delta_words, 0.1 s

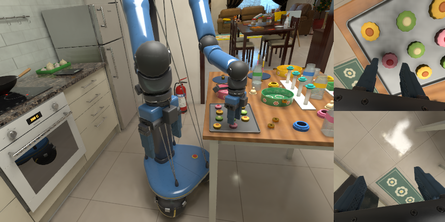R -40 319 411, 0 100 0, 68 0 73, 94. L 253 470 731, 0 100 1, 72 0 69, 43. Base. Camera 519, -5 48 88, 99 10 0

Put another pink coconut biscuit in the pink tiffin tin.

R right 0 L down 17 away 1 tipaway 0 B500500500
